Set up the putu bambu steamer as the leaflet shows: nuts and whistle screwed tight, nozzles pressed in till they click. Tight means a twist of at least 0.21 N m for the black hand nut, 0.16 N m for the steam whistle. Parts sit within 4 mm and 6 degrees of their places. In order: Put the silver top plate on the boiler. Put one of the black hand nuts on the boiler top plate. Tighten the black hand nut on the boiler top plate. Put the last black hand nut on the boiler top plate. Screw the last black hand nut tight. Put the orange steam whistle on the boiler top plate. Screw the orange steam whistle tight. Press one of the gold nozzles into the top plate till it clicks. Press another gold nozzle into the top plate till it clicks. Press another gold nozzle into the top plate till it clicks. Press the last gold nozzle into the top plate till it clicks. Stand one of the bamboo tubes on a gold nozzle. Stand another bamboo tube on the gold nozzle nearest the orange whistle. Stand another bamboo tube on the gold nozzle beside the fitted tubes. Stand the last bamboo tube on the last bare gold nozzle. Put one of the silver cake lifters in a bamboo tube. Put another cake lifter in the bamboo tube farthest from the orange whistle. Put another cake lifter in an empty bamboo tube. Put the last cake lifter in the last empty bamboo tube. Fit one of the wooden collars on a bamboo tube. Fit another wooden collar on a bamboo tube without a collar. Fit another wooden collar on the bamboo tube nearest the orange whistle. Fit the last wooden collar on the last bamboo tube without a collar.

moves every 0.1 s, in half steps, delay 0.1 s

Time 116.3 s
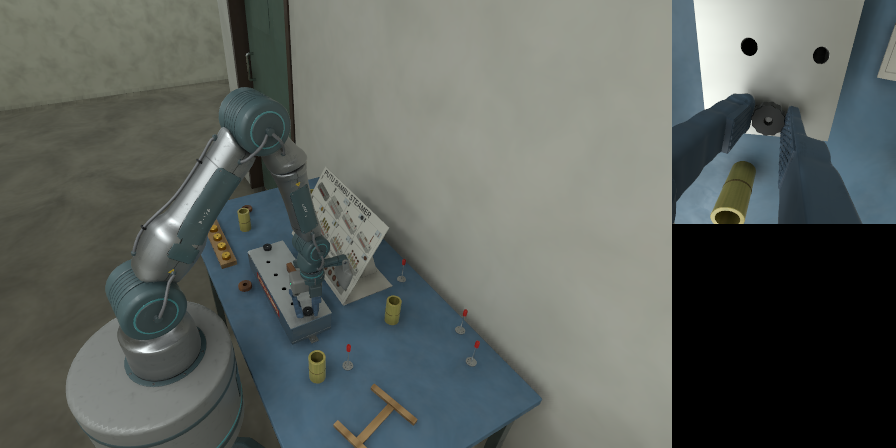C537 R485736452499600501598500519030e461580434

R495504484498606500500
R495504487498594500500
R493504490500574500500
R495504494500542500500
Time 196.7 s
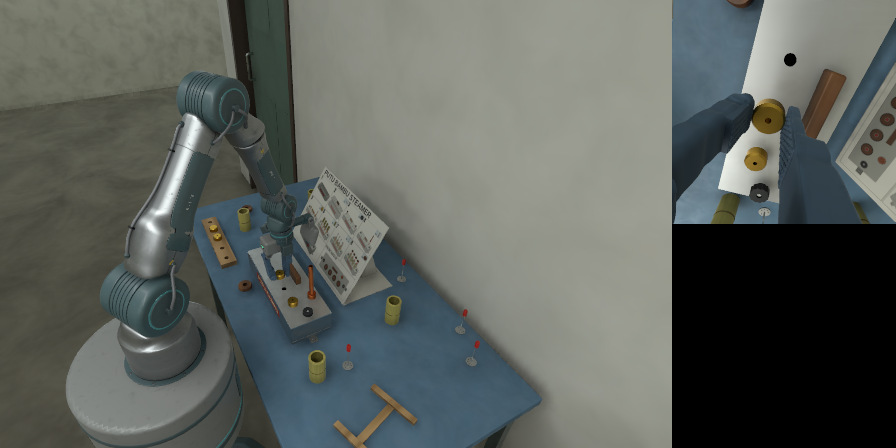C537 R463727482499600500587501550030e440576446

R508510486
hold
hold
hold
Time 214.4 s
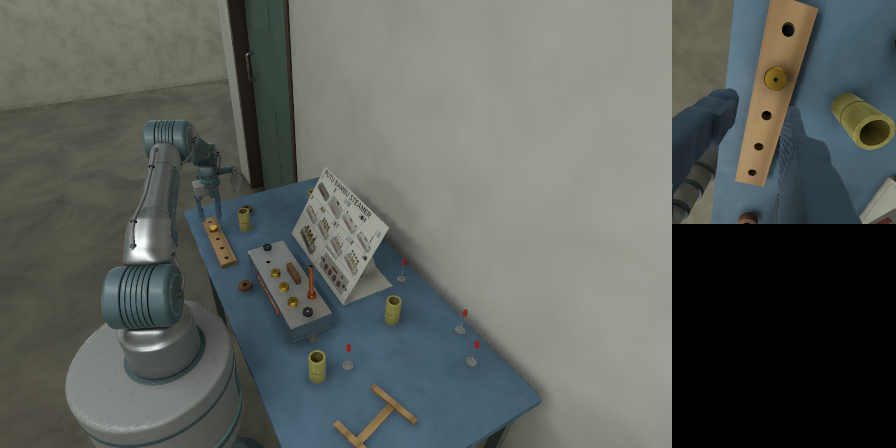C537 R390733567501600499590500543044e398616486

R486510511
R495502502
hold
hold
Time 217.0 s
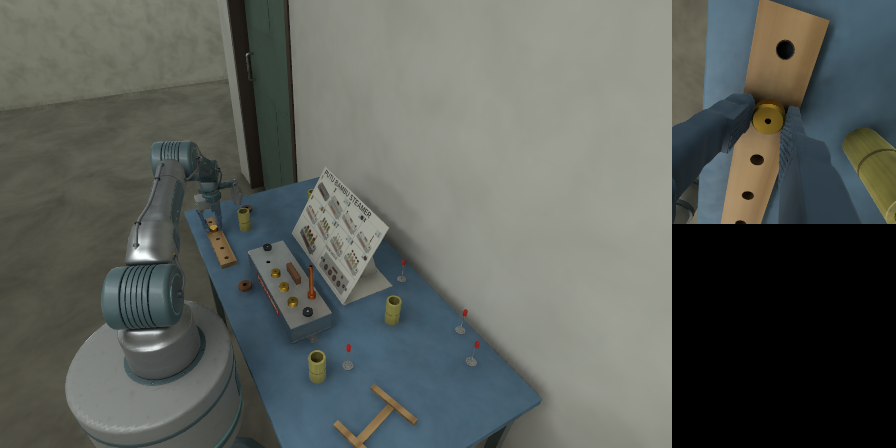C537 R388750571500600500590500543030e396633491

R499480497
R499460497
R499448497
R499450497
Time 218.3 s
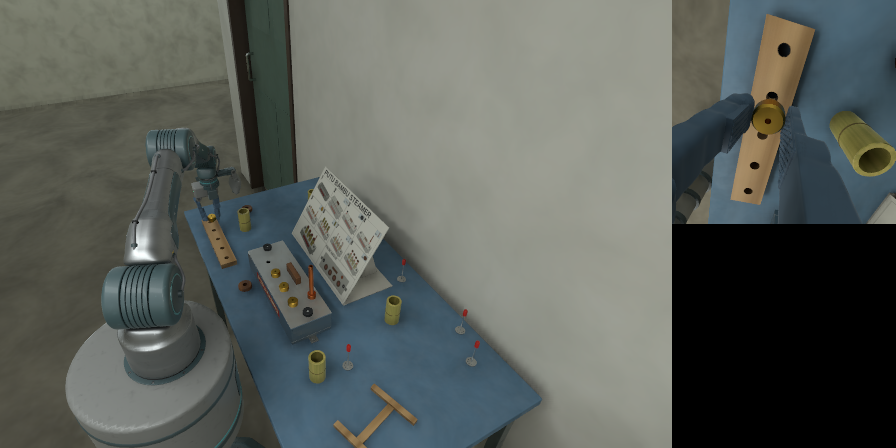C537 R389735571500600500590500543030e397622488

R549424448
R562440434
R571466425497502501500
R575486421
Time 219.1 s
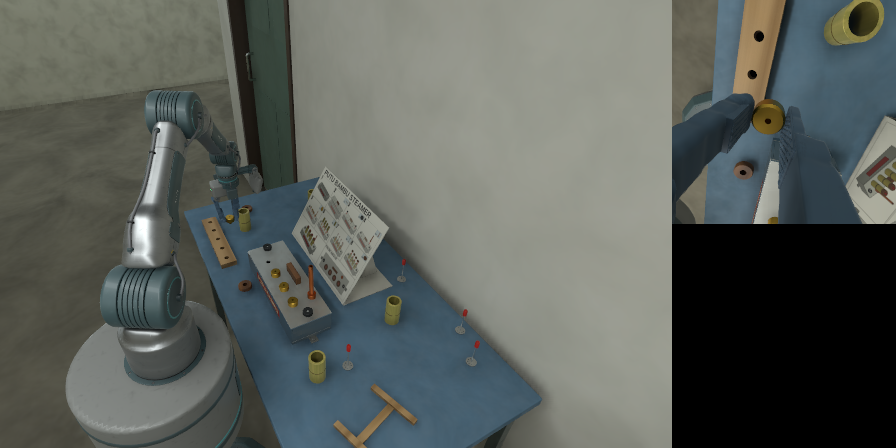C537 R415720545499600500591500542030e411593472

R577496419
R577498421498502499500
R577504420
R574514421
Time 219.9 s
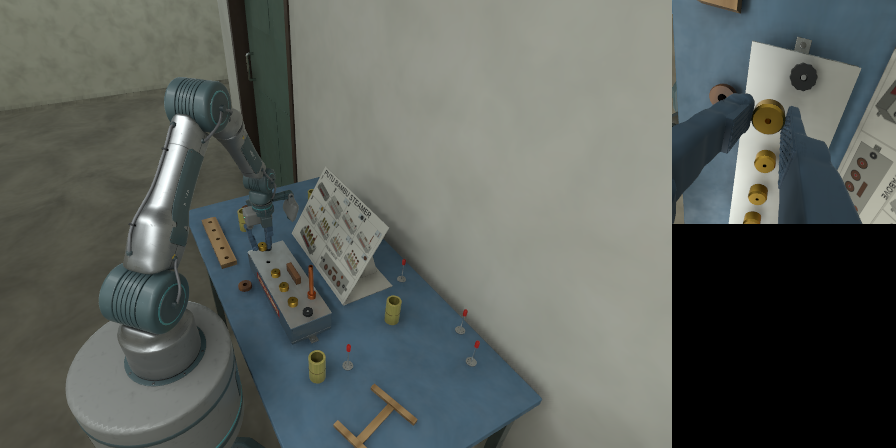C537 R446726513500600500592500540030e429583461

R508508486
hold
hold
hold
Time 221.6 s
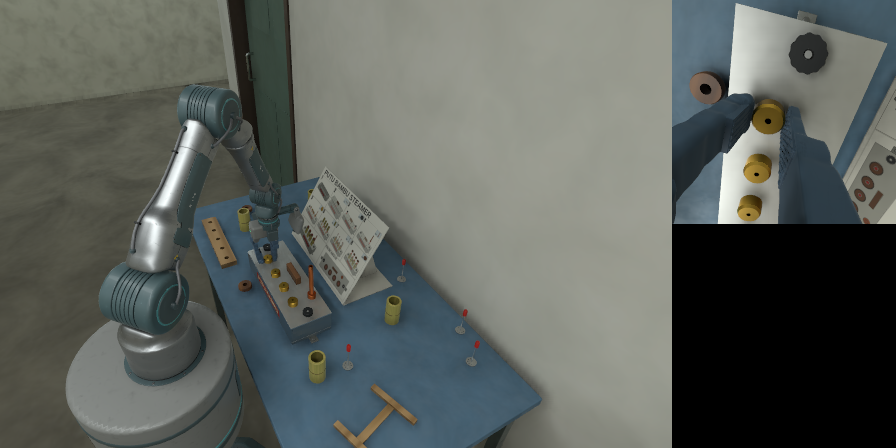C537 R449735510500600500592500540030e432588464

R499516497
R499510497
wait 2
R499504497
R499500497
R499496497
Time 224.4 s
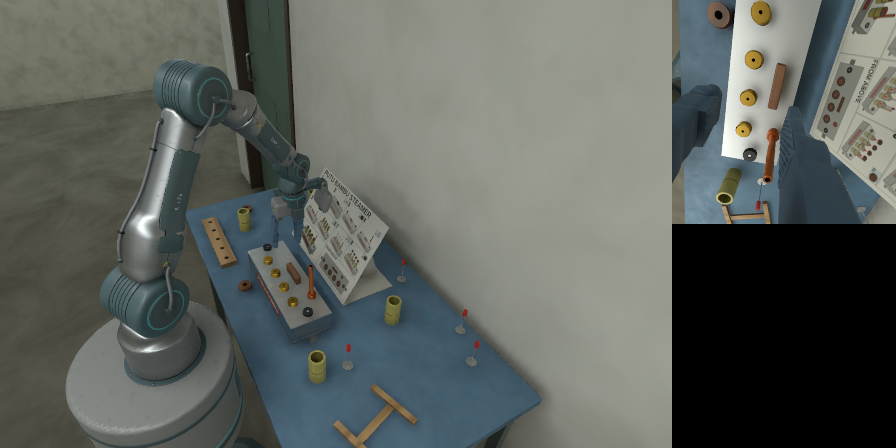C537 R474699490499600501591500541058e435568435

R597486440
R602496445
R603500448499498497500
R605500451
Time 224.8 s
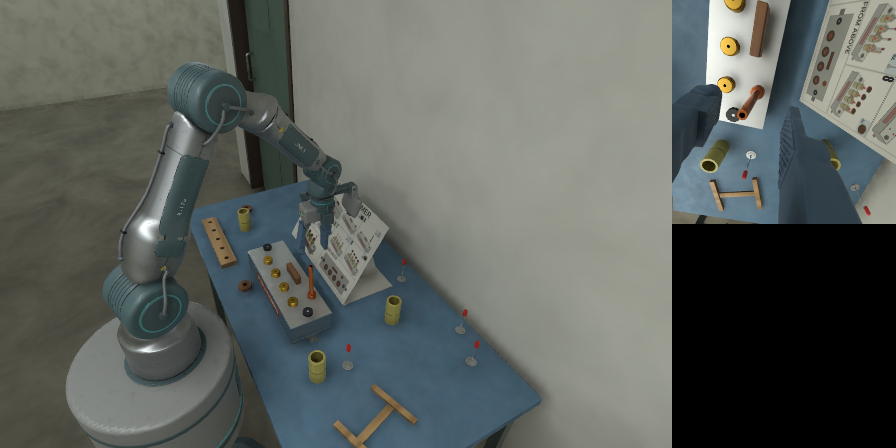C537 R494697479499600501591501541058e442568429

R608500457
R610502463498498499500
R609510469
R608526473
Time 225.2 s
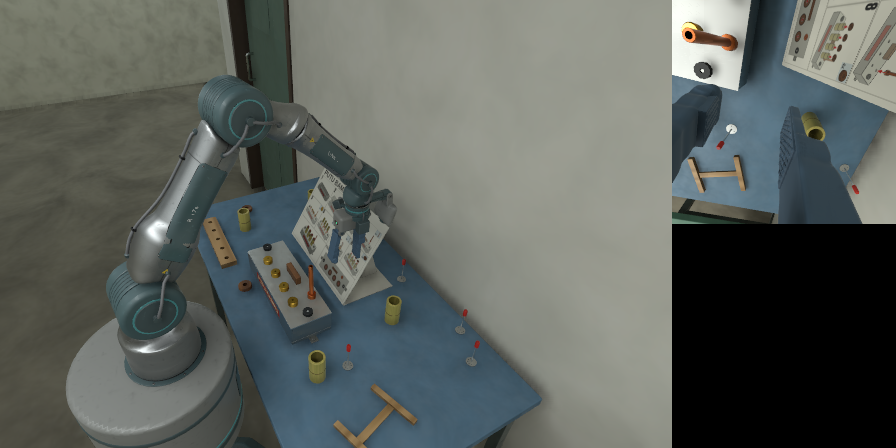C537 R517697470499600500590501543058e454573427

R601544477499498497500
R596558484
R587568489
R579578492
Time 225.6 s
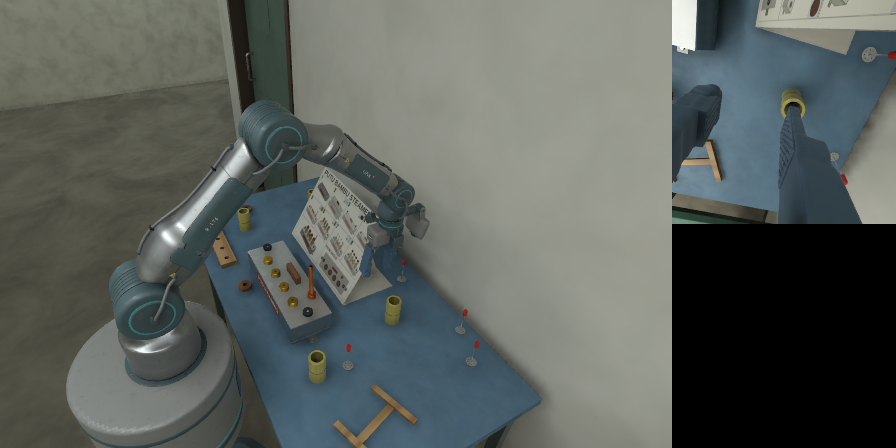C537 R539707466499600500590501544058e470585428

R563580495
R542576496
R522560500
R506540501
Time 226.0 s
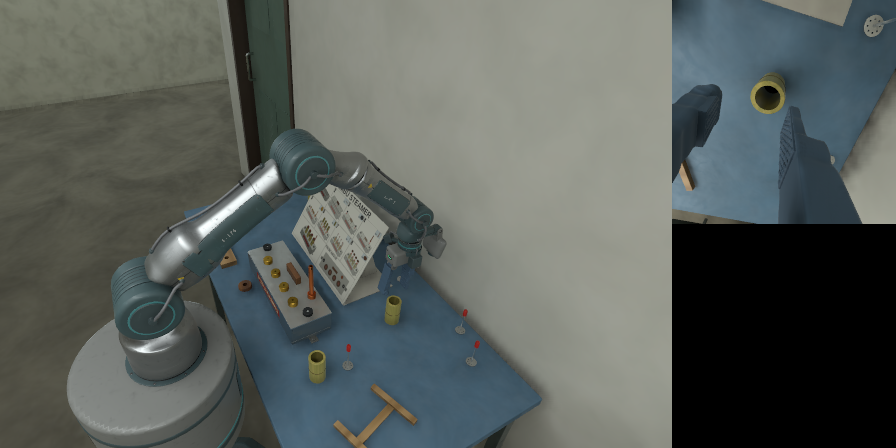C537 R551723465499600500590501543058e482600430

R500520500
hold
hold
hold
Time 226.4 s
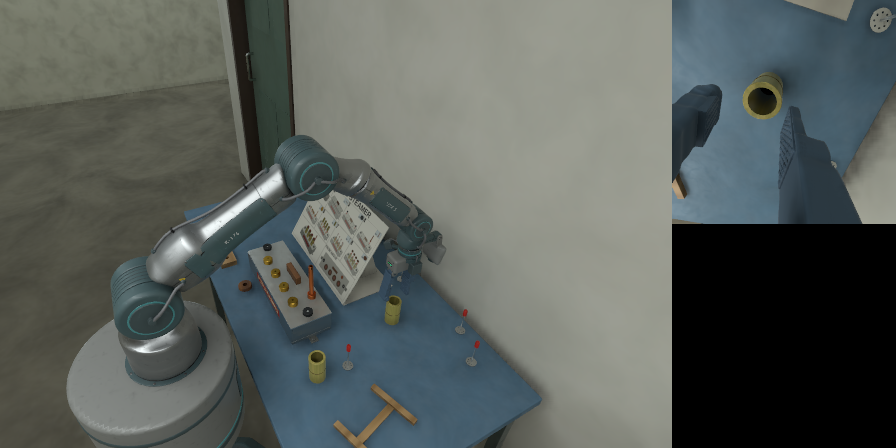C537 R551728465500600500590500544058e484603431

hold
R497498501
R496498503
hold
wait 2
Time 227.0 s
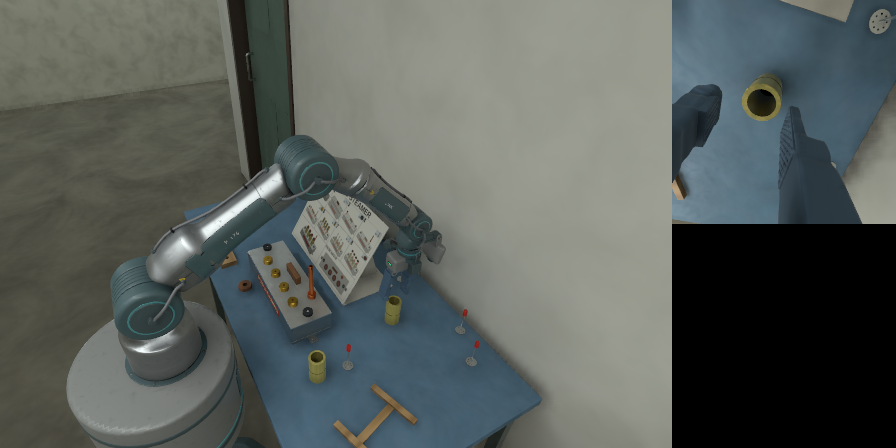C537 R551728465500600500590500544058e484603431

R498504499
R498514499
R498530499
R498542499
R496548498
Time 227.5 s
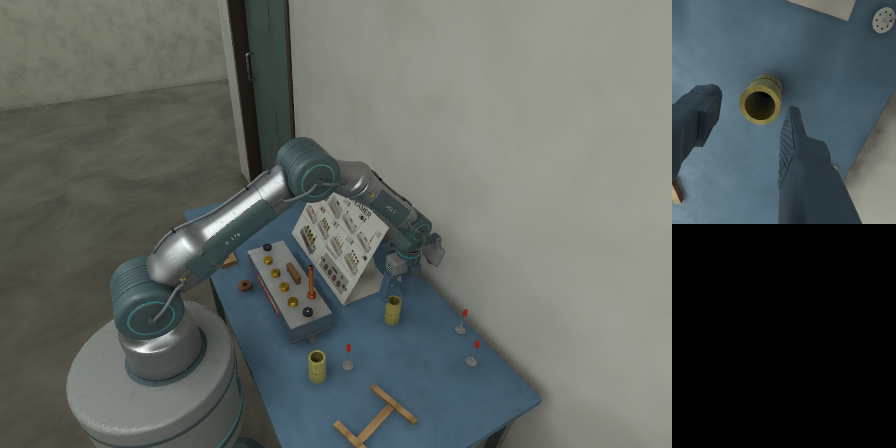C537 R551731466500600500590500544058e485606432

R498544499
R498532499
R498518499
R495508497
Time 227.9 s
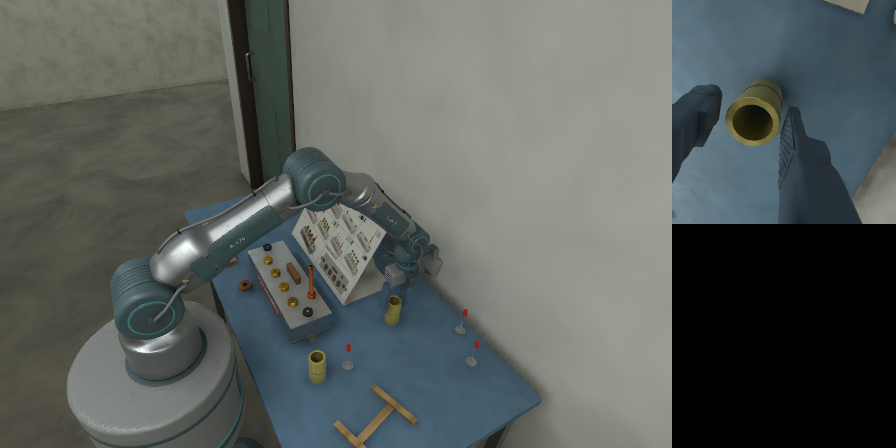C537 R551741465499600500590501544058e488612433

R493504497
hold
R496498498
R496498498500500500460
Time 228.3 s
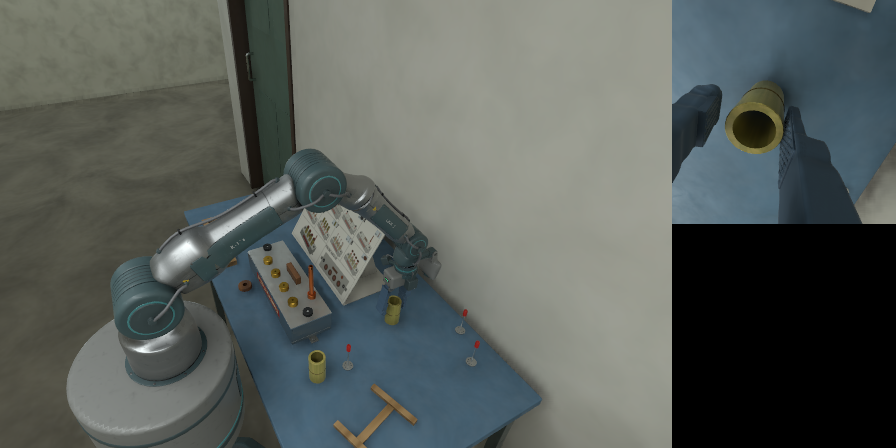C537 R550743465500600500590500544058e488612433

R498498499500500500460
R498496499500500500460
R498496499500500500460
R498496499500500500490
R498498499500500500490
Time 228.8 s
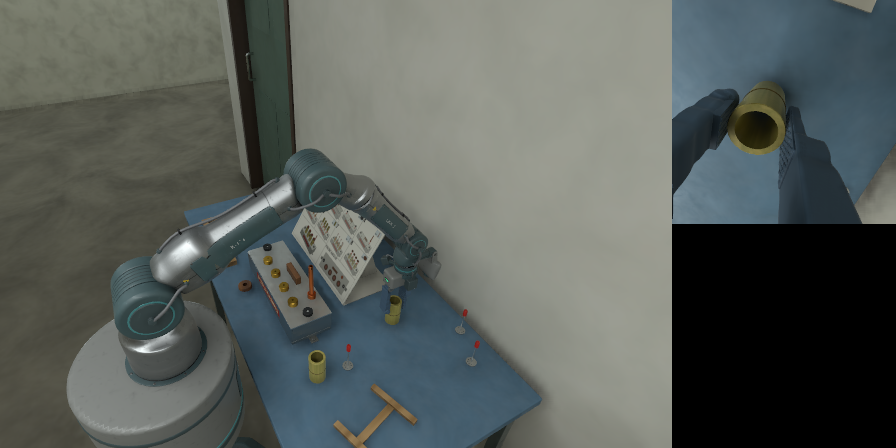C537 R550743465500600500590500544043e488612433

R498496499500500500490
R498490499
R498480499
R496462498
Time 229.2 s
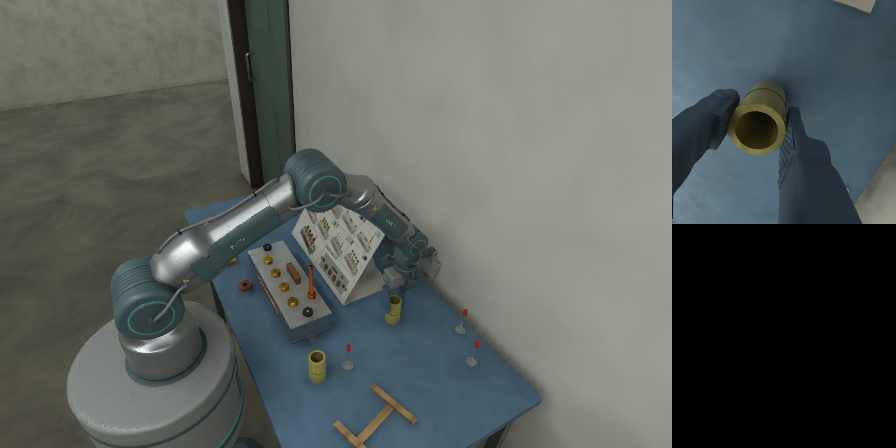C537 R551742465500600500590500544043e488612433

R496450498
R498452499
R498464499
R498480499
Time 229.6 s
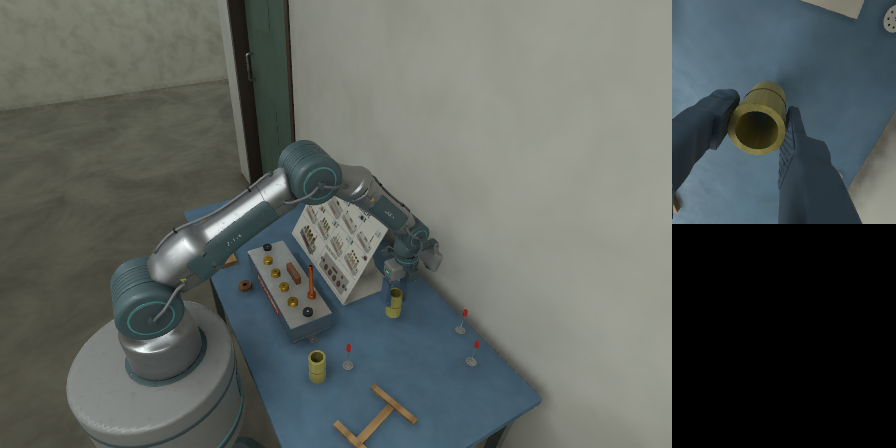C537 R550734465500600500590500544043e485606432

R498492499
hold
hold
R494486488
R490474475
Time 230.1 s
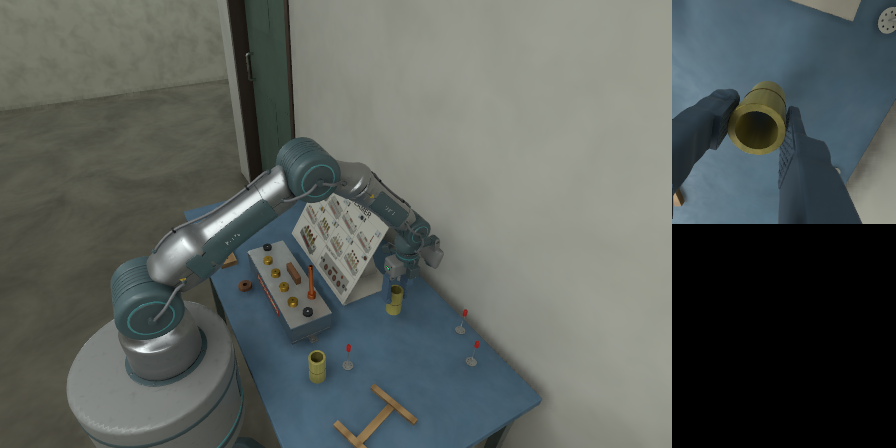C537 R550731465500600500590500544043e485605432

R483456452
R477444433500498500500
R472438420
R470440412
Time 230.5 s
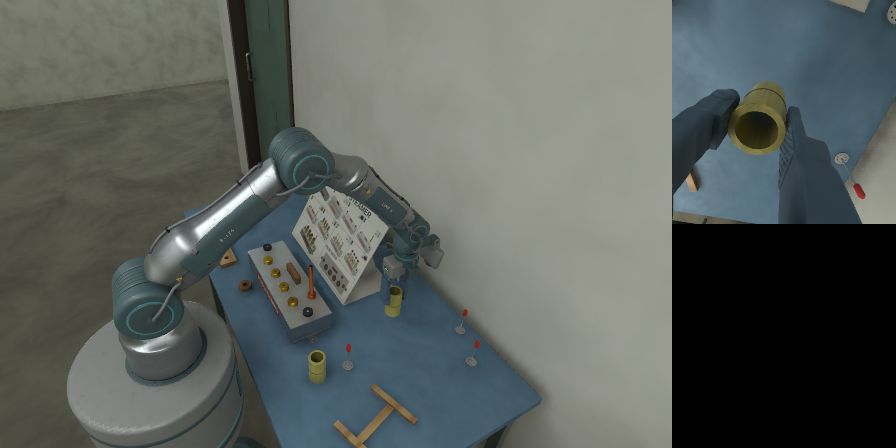C537 R547724456500600500590500544043e481596426

R469442409
R469442409
R470440416
R474440427
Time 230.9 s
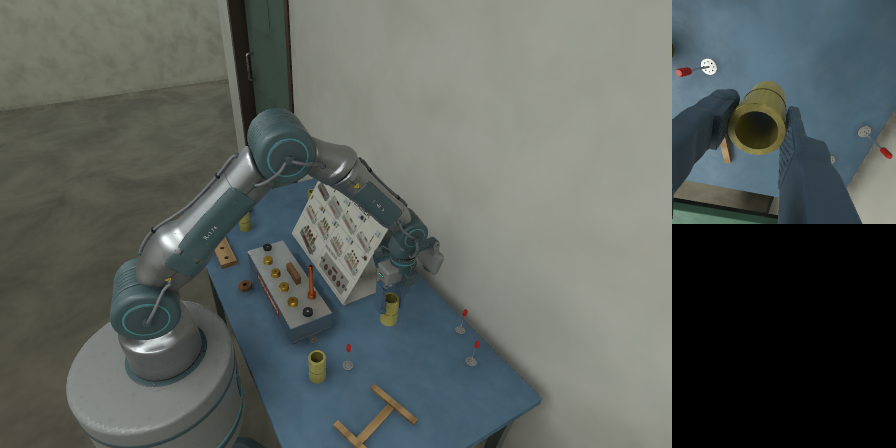C537 R541711437500600501590499544043e473582414

R481452448
R488470470
R493486488497498501500
hold
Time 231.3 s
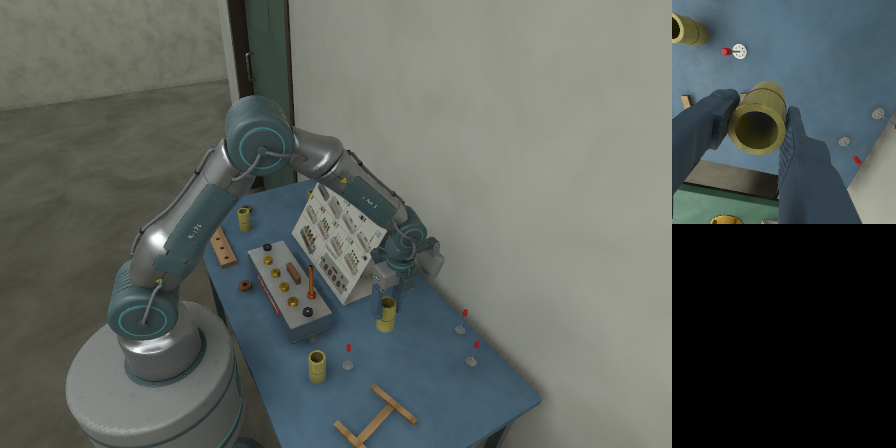C537 R537702425500600501590500544043e467575407

hold
hold
B500502500
B500508500
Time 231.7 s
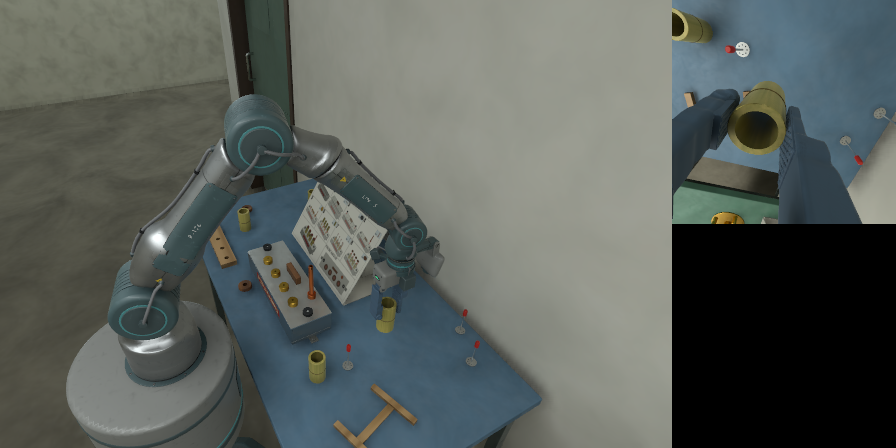C537 R537701425500600500589500545043e466575407

B499517500
B498527500
B498536500
R496496503 B497544500
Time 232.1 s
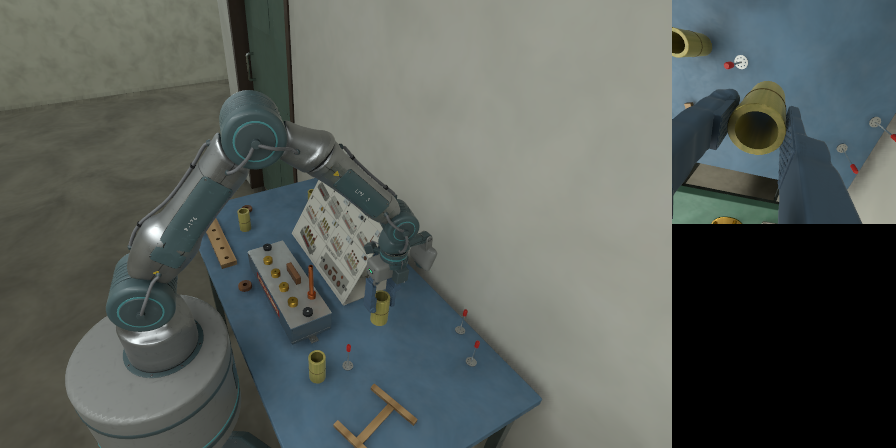C537 R533701432500600500589500545043e463575413

B497551500
B496557500
B496562501
B496566501
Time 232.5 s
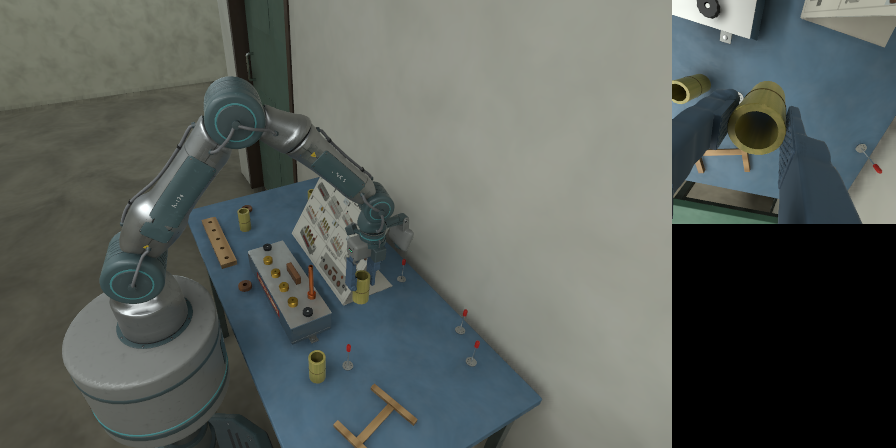C537 R521701452500600500589500545043e452575431

B496569500
B495570500
B495570500
B496569500
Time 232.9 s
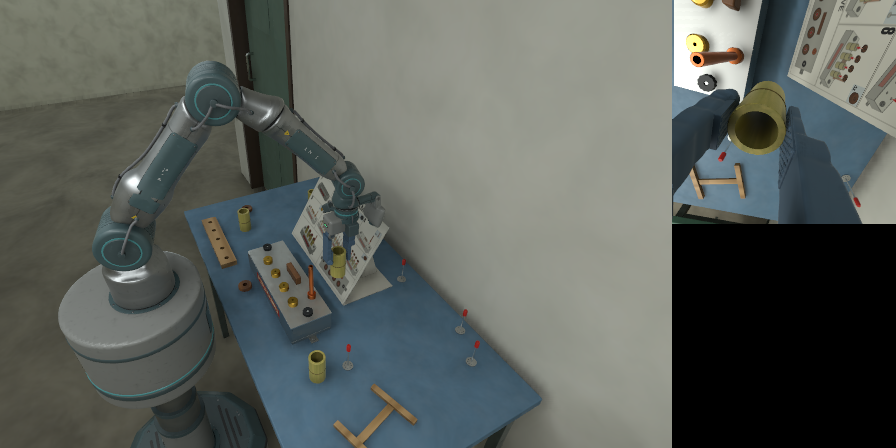C537 R506701477500600500589500545043e437575456

B496567500
B496563501
B496558501
B497552500
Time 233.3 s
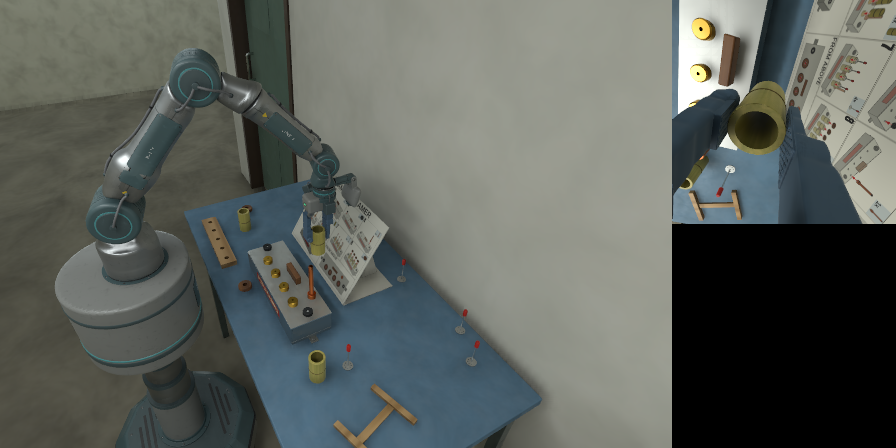C537 R491701501500600500589500545043e422575481

B497545500
B498537500
B498528500
B499519500
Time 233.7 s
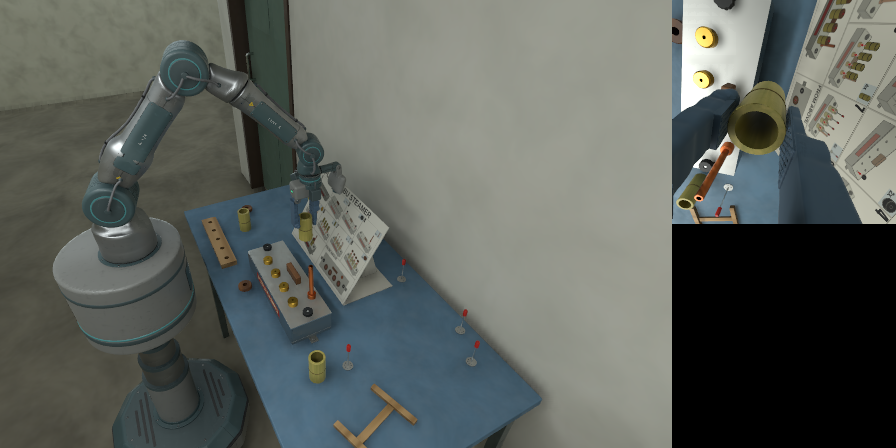C537 R482701517500600499589500545043e412575498

B499510500
hold
hold
hold
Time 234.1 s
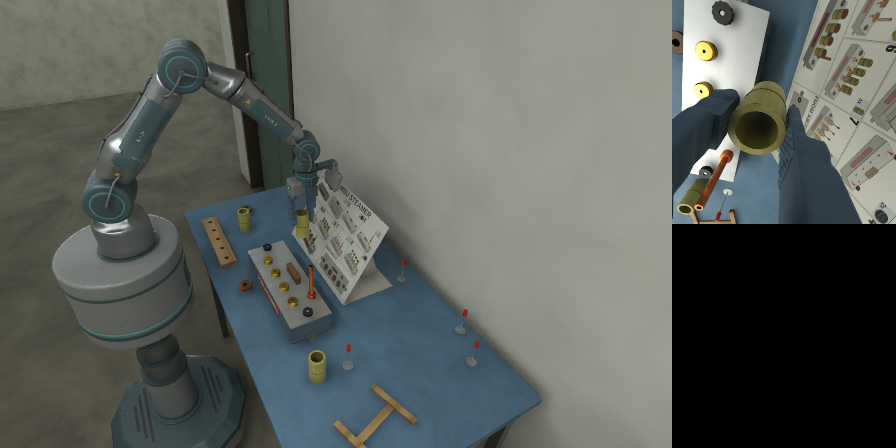C537 R480701520500600500589500545043e409575502

hold
hold
R494498490
R489498477
R483496458
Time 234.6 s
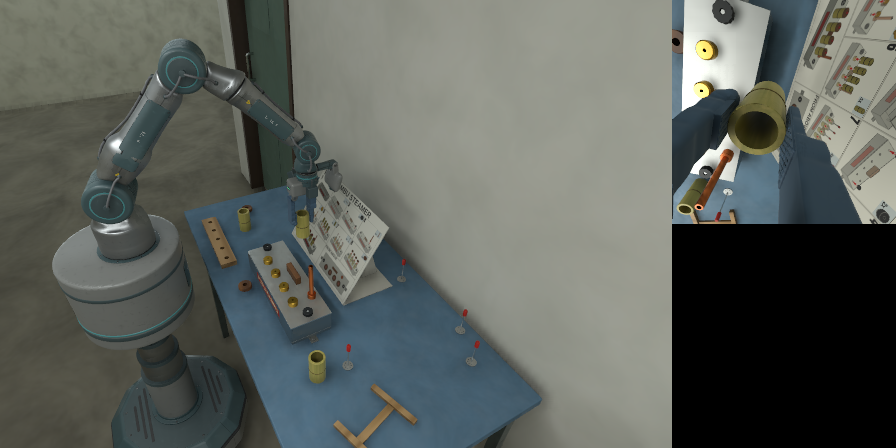C537 R480701519500600500589500545043e409575502

R477498439
R471508420
R467520409
R466532409
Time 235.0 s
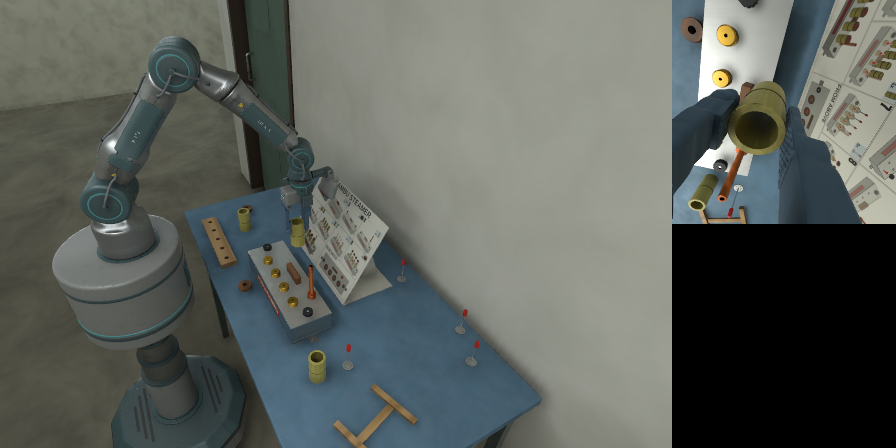C537 R476702507500600500589500545043e406572496

R468542412
R471546420
R473544433498498499500
R479532453
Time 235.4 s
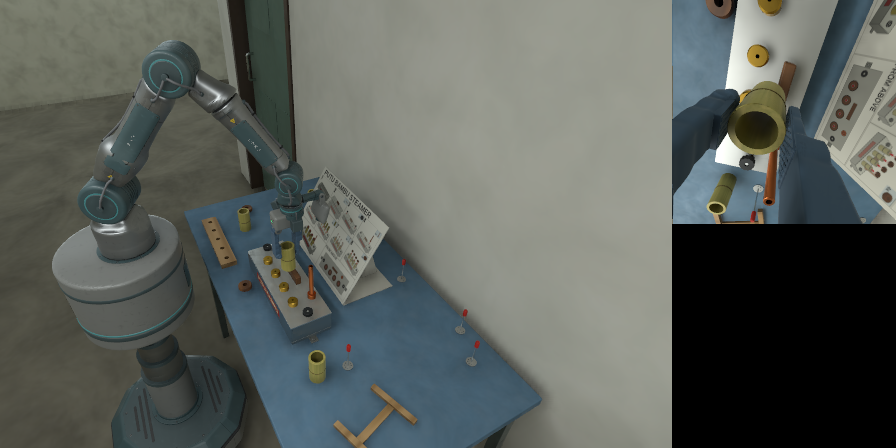C537 R469711488500600501589500545043e408573487

R487518473
R493506487
hold
hold
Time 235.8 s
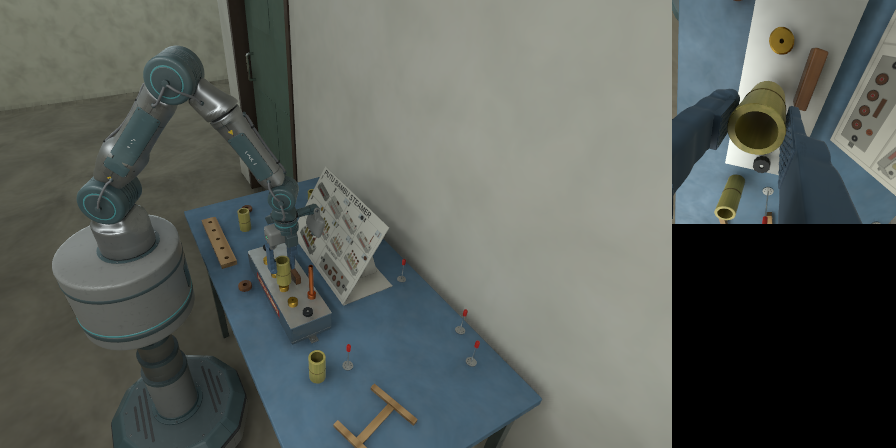C537 R467716481500600500589500546043e410574483

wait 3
R496496503
hold
R496498503
hold
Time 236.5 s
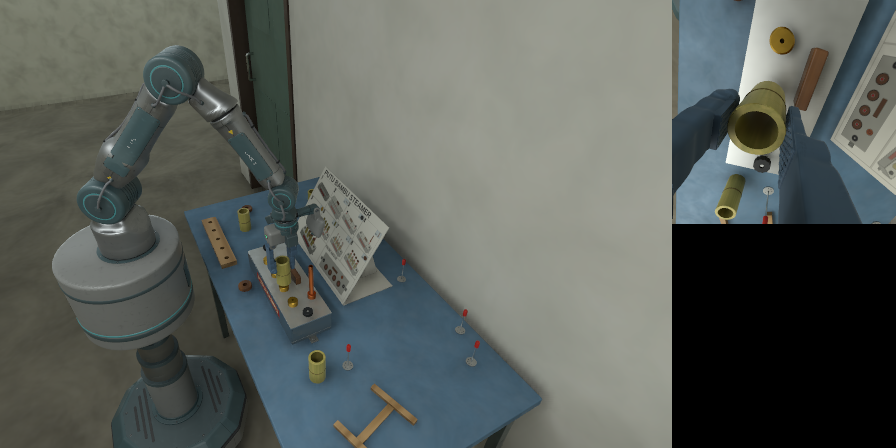C537 R467716481500600500589500546043e410574484

hold
R497500501
R496502500
R496508500
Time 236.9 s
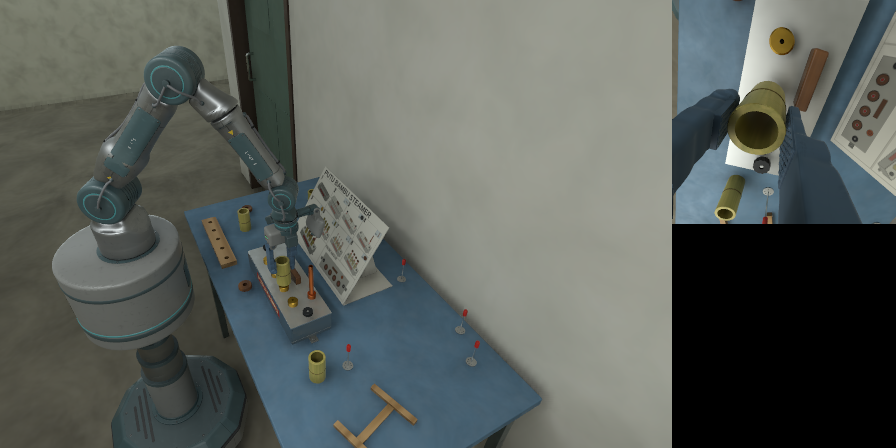C537 R467717481500600500589500546043e410574484

R496512500
R496510500
R497506501
R497506501
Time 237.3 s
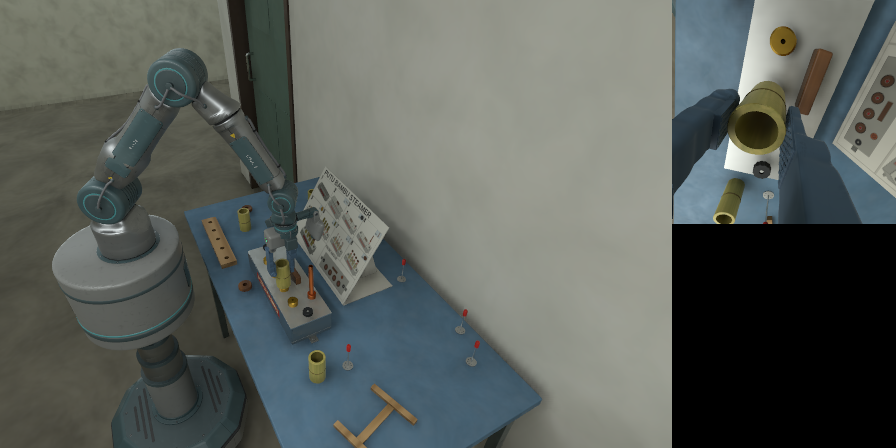C537 R466719481500600500589500546043e412576483

R497508501
R498510499
R498514499
R497514501
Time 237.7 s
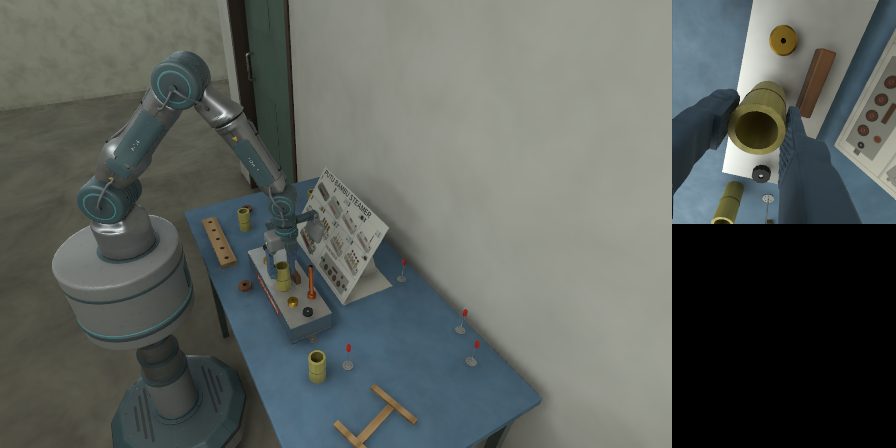C537 R466722481500600500589500546043e413577483

R497512501
R497508501
R497502501
hold
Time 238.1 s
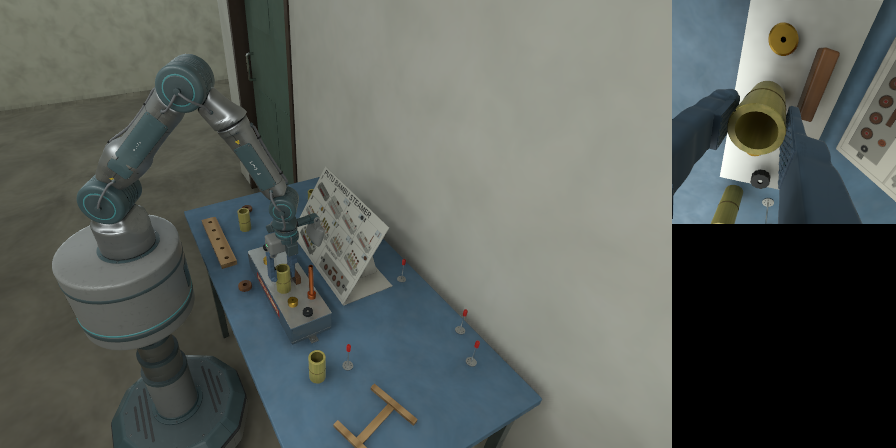C537 R466724481500600500589500546043e415579483

hold
R497502501500500500510
R497502501500500500508
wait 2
R497494501
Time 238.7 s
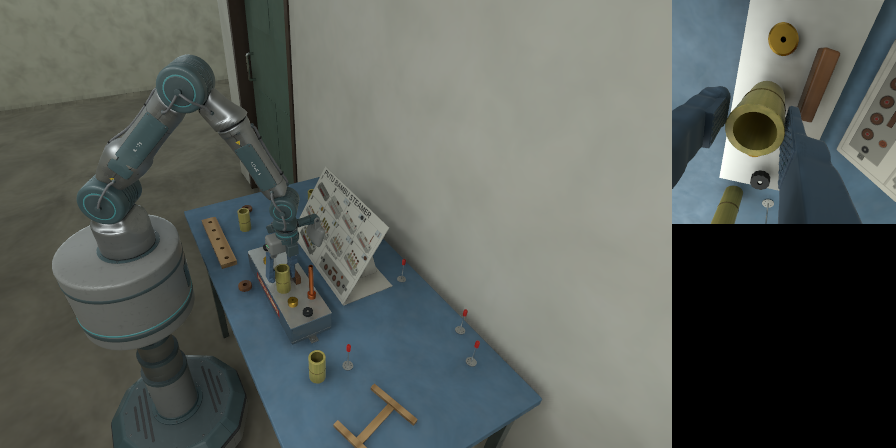C537 R466725481499600500589501546051e416579483

R501488503
R503480504
R501472503
R497454501
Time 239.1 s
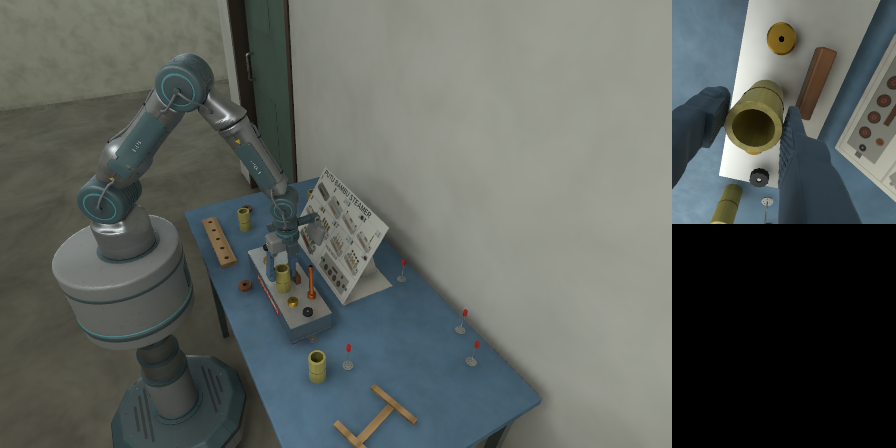C537 R467723481500600500589500546051e415578483

R496432500
R500416491500496500507
R508414475500492500500
R518426453500486500500
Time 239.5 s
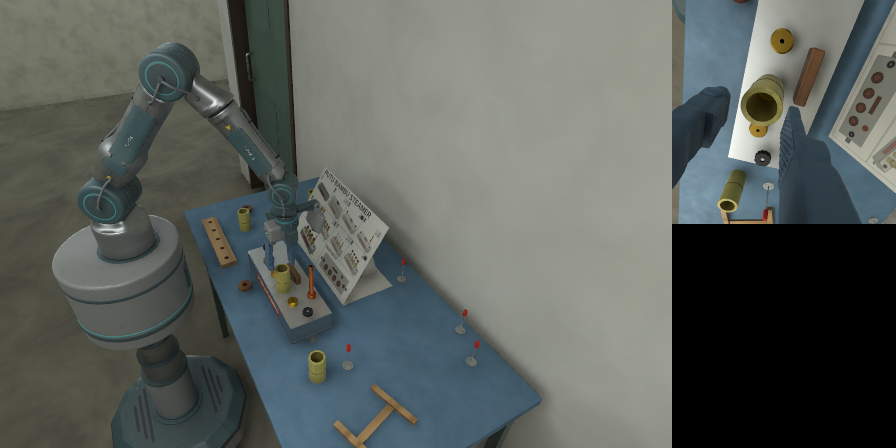C537 R467710480500600500588500547051e406572484

R525448429500478500500
R533474413500472500500
R537500404499470502500
R536522405497470500500
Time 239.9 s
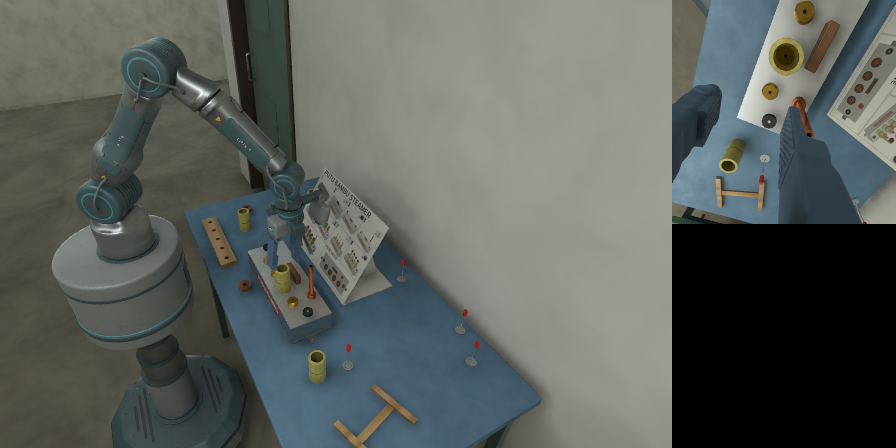C537 R473699466500600500580500560058e403570478

R535538409498470499500
R533548413499470499500
R532556415499472499500
R531560416499474498500
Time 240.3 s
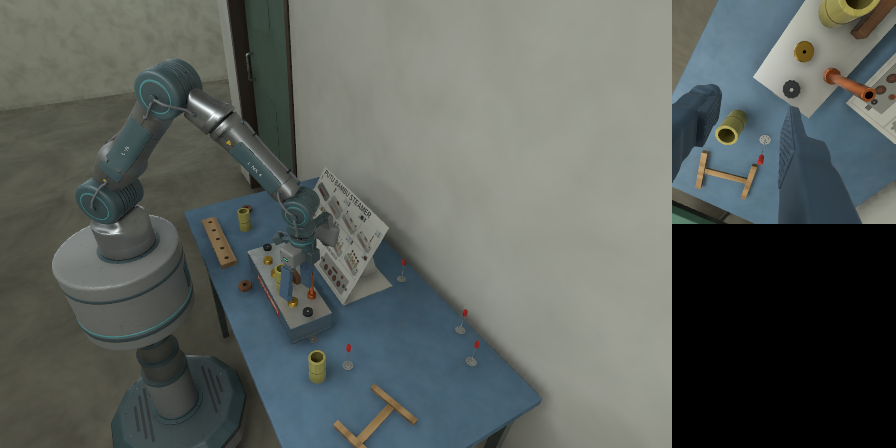C537 R481706446499600500565500576058e412579467

R530562417499474498500
R529560422497474499500
R529558428497476499500
R521546443499482498500
